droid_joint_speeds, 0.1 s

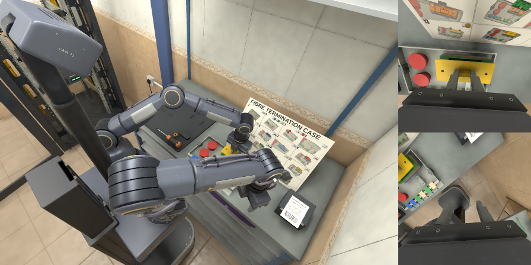R joints 30 -17 -1 114 -18 73 3, 243 -401 253, 0 0 -100, -50 -86 -1, 56. L joints -38 75 17 50 -32 75 59, 475 -211 91, -1 1 -100, 2 -100 -1, 27. Torso joints 575. Base. Camera -68 -456 902, 48 44 -76, 69 -72 2

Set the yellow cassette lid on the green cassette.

[0.00, 0.00, 0.00, 0.00, 0.00, 0.00, 0.00, 0.49, 0.04, -0.03, 0.01, 0.09, 0.03, -0.11, 0.08, 0.84, 0.000, 0.000, 0.000, 0.00]
